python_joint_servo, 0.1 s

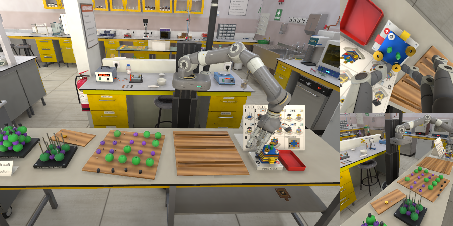R joints -58 65 -39 62 18 76 48, 614 443 126, 0 0 -100, 65 -76 0, 25, tips 0 -25 176, 30 99 175, 0 23 178, -30 97 176. Torso joints 873. Base. Camera 1496 -38 775, -87 -5 -49, -8 100 3
arm.servo_j([-1.007, 1.140, -0.680, 1.080, 0.307, 1.334, 0.838])
arm.gripper.move(0.025)
arm.move_thumb(0.000, -0.025, 0.176)
arm.move_index(0.030, 0.099, 0.175)
arm.move_middle(0.000, 0.023, 0.178)
arm.move_ring(-0.030, 0.097, 0.176)
torso.move(0.873)
base.move(0.000, 0.000, 0.000)

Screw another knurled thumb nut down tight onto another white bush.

arm.servo_j([-0.963, 1.107, -0.576, 1.086, 0.216, 1.293, 0.478])
arm.gripper.move(0.027)
arm.move_index(0.030, 0.108, 0.169)
arm.move_middle(0.000, 0.024, 0.178)
arm.move_ring(-0.030, 0.106, 0.171)
